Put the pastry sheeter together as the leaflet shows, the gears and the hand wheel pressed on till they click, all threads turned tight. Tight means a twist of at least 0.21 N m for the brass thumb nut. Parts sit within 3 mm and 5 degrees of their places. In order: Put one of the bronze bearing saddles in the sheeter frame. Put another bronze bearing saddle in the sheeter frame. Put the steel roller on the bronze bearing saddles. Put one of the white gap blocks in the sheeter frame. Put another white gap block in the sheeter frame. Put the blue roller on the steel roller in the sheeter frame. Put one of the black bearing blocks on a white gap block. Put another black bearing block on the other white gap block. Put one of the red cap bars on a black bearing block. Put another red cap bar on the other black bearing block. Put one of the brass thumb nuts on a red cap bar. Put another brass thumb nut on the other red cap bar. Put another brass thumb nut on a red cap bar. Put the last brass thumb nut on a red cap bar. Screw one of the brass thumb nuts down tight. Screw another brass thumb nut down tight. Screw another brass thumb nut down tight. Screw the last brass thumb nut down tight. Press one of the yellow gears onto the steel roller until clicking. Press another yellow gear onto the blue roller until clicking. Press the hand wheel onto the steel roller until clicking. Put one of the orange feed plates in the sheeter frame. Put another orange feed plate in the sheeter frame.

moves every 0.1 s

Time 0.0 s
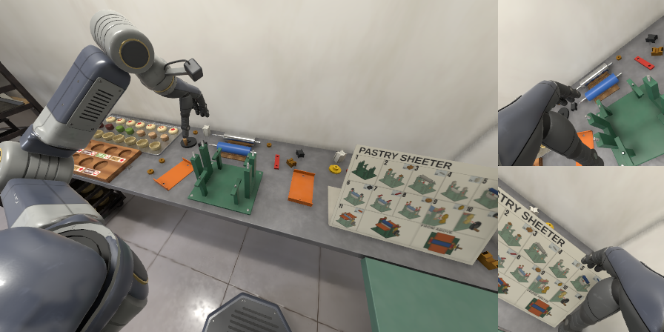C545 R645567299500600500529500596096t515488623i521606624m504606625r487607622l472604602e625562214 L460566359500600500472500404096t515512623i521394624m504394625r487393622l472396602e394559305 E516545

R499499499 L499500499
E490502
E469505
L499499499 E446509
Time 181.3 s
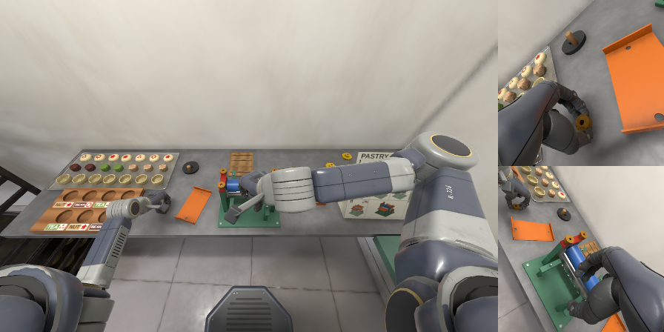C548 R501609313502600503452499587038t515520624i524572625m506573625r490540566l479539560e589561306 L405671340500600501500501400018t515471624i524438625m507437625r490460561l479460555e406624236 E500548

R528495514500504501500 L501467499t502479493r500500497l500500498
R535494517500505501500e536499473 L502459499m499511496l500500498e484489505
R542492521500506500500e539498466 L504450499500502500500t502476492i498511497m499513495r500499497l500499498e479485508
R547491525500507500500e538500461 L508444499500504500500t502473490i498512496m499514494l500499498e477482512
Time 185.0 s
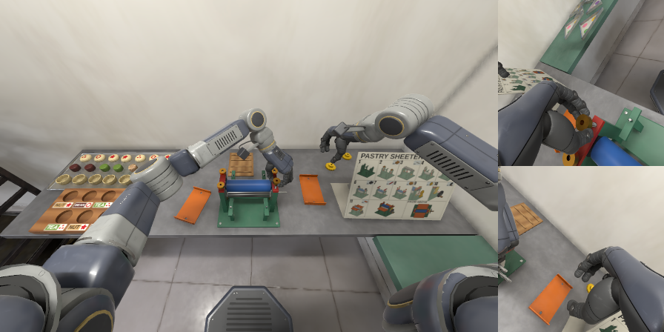C548 R566598349500600500484500599038t515520624i524572625m506573625r490540566l479539560e621562265 L523622340500600500413500550018t516471624i524439625m507437625r490457556l478458551e440584313 E500548

L499501496502500497500
L499503495503500495500
L498504496
L498504498501500499500
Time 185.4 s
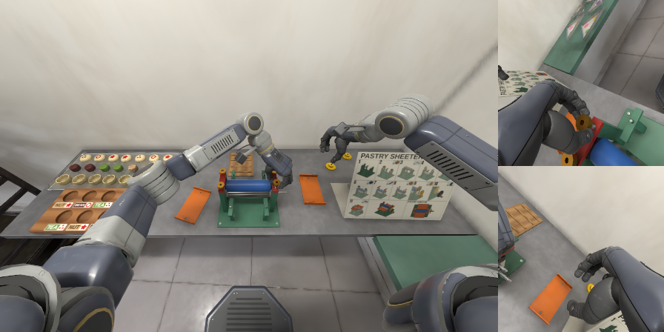C548 R566598349500600500484500599038t515520624i524572625m506573625r490540566l479539560e621562265 L523623339504600503413502550018t516471624i524439625m507437625r490457556l478458551e438587312 E500548

L499505499
L499506499
L499507499
L499507499
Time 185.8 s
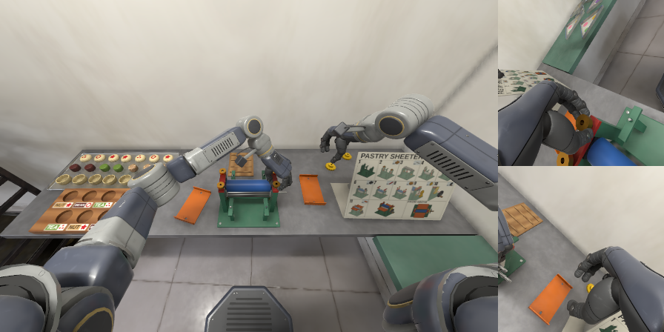C548 R566598349500600500484500599038t515520624i524572625m506573625r490540566l479539560e621562265 L523626339504600503413502550018t516471624i524439625m507437625r490457556l478458551e438589311 E500548

L499504498
hold
hold
Rt500497500i500504500m500503500 Lt501479493i498509497m499511495
Lt500493498i499503499m500504498
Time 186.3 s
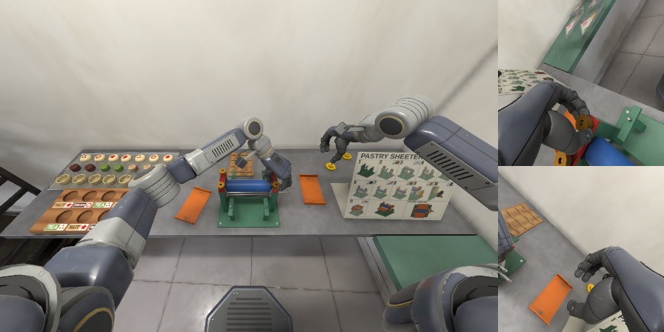C548 R566598349500600500484500599038t515520624i524573625m506574626r490540566l479539560e621562265 L524627339504600503413502550018t516471624i524439625m506437625r490457556l478458551e438589311 E500548

Lt500501500i500499500m500499500
Lt500502500i500498500m500498500
Lt500503500i500497500m500497500
Lt500503500i500496500m500496500
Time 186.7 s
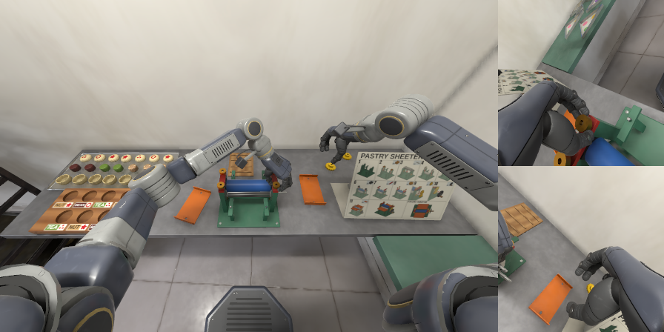C548 R566598349500600500484500599044t515518624i524576625m506576626r490540566l479539560e621562265 L523627339504600503413502550023t516474624i524437625m506435625r490457556l478458551e438589311 E500548

Lt500511500i500488500m500489500r500500503l500502504
L499499499t500508500r500501504l500501503
Lr500502507l501502506
Li500497500m500497500r500501504l501501503
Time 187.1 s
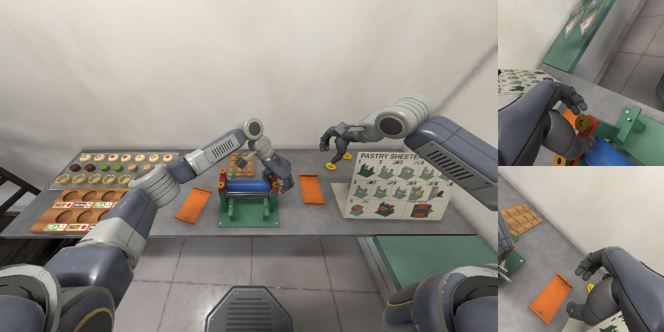C548 R566598349500600500484500599044t515518624i524576625m506576626r490540566l479539560e621562265 L523627339504600503413502550042t515483624i524425625m506425625r490459560l478460554e438589311 E500548

Lr500499504l500500502
Lr500500502l500500502
Lr500500502
hold
R498500498500499500500 L499498499r500501501l500500502
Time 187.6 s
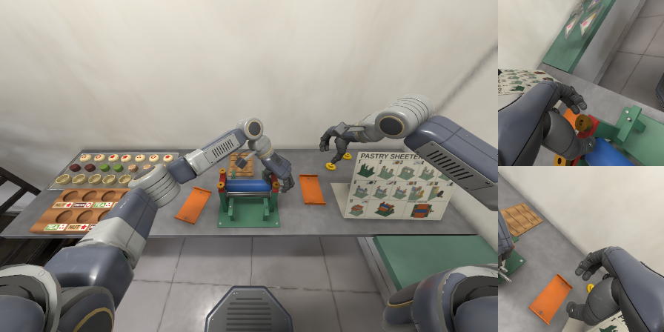C548 R566598349500600500484500599044t515518624i524576625m506576626r490540566l479539560e621562265 L523627339504600503413502550044t515483624i524425625m506424625r490459564l478461558e438589311 E500548

R495501498500495500500 L499489499r500501501
R492502497500490500500 L498479499500499500500e499489504
R489504496500485500500 L495470498500496500500r500500501e494485505
R485506495500480500500 L491465498500492500500l501500500e488487503
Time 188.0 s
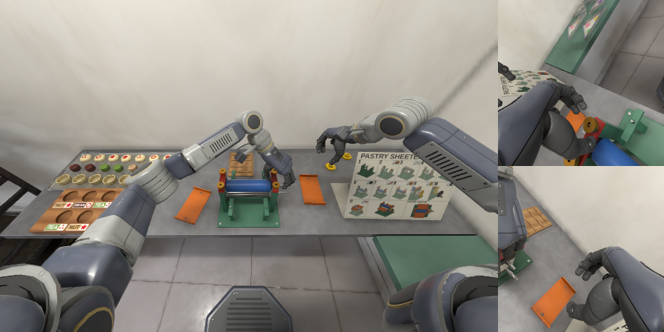C548 R563599348500600500470500595044t515517624i524576625m506576626r490540566l479539560e621564265 L523620339504600503412502548044t515483624i524425625m506424625r490460565l478461559e436585312 E500548

R481507495501475500500 L483472499499483500500e475495497
R479508495501472500500 L475484499499475500500e465503491
R478509494500470500500 L470495499499470500500e460509486
R477510493500469500500 L469501499499469499500e462511483
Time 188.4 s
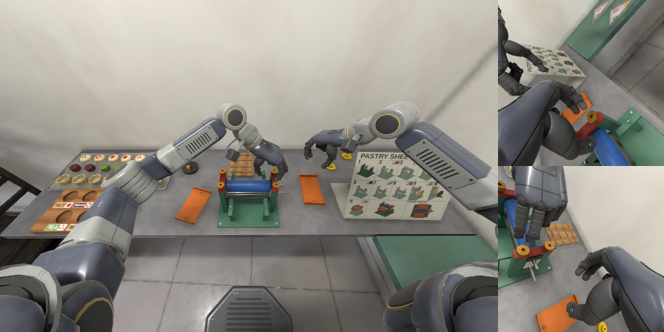C548 R555603347500600500434500575044t515517624i524576625m506576626r490540566l479539560e619570269 L513612339503600504401502515044t515483624i524425625m506424625r490460566l479460559e423585310 E500548

R477510493500468500500 L469504498498469499500
R478509494500468500500 L470504498498468500500
R478509494500468500500 L471504498499468500500
R478510494500468500500e484505525 L471504499499468500500
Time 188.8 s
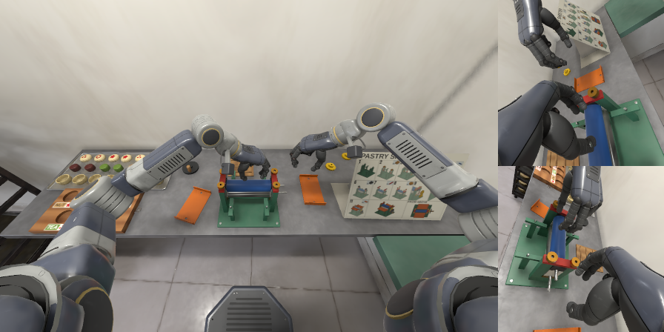C548 R545607344500600500407500536044t515517624i524576625m506576626r490540566l479539560e614576277 L501613339502600503405503468044t515483624i524425625m506424625r490460566l479460559e408591301 E500548

R478510494501469500500e483503525 L470504499499469500500
R478510494501469500500e480503527 L470505499498469501500
R478510493500468500500e477502528 L470505498498468501500
R478509494500469500500 L471504499499468500500
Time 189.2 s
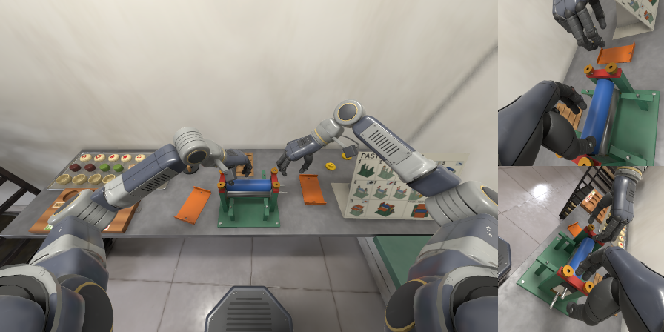C548 R536612342500600500401500489044t515517624i524576625m506576626r490540566l479539560e606577289 L488616339501600502431502428044t515483624i524425625m506424625r490460566l479460559e401594293 E500548

R479509494500470500500 L472504499499470500500
R480509494500471500500 L473504498499472500500e496503493
R483508495501475500500 L477503498499475500500
R486507496501480500500 L481503499499479500500
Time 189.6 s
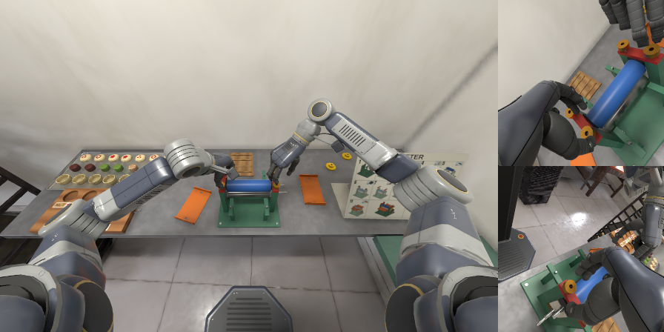C548 R527616340500600500414500449044t515517624i524576625m506576626r490540566l479539560e595578299 L476617339501600501467501406044t515483624i524425625m506424625r490460566l479460559e398596289 E500548

R491510496500486499500e485498511 L487507499499485501500
R495512497500491499500 L492511499500491501500
R498508498 L497508499
hold
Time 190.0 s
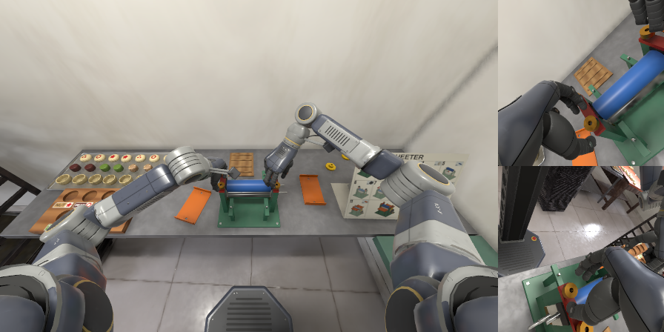C548 R524620339500600500423500436044t515517624i524576625m506576626r490540566l479539560e591578302 L472621339500600500482500402044t515483624i524425625m506424625r490460566l479460559e398599287 E500548

R500500499 L501499498500500500500
hold
L500499499
hold
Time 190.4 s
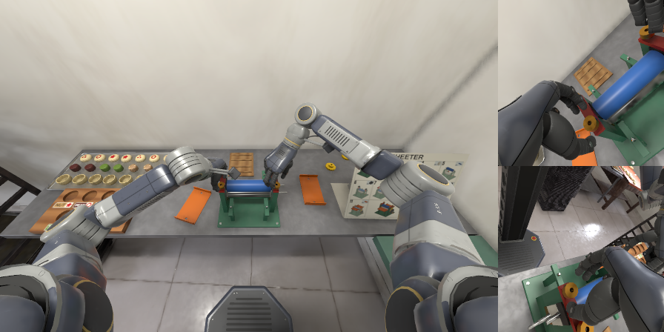C548 R524621340500600500423500436044t515517624i524576625m506576626r490540566l479539560e591578302 L472621339500600500482500402044t515483624i524425625m506424625r490460566l479460559e398599287 E500548

R500502499500489500500t501504500i500498500m500498500 L500501500500490500500t500496500i499501500m500502500
R500506499500471500500t501512498i500495499m500494498r500500498l500500498 L502504500500471500500t501485498i499506500m500507499r500500498l500500498e522502520
R500508499500458500500t501505500i500498500m500497500r499500500l500501500e466487521 L503507500500458500500t500494499i500502500m500503499r500500499l500501500e535504527
R500509499500454500500t500498500m500501500r500500501l500500501e464475522 L502509500500454501500t501483496i499509499m500509498r500500498l500500498e542507526
